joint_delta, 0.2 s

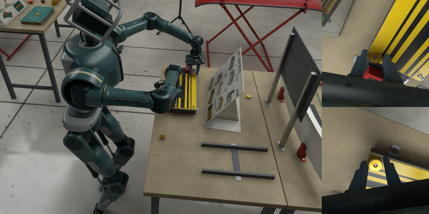R joints 86 0 -99 85 -93 81 -127, 399 83 68, -1 0 -100, -53 85 1, 32. L joints 90 57 -103 79 -87 76 127, 518 385 70, 1 -1 -100, -97 -26 -1, 32. Torso joints 426. Base. Camera 419 -1129 1092, -5 75 -66, 100 9 3

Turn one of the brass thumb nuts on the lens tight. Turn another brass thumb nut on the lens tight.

R504497495498504499213500 L495500507499499503786500 B500500500
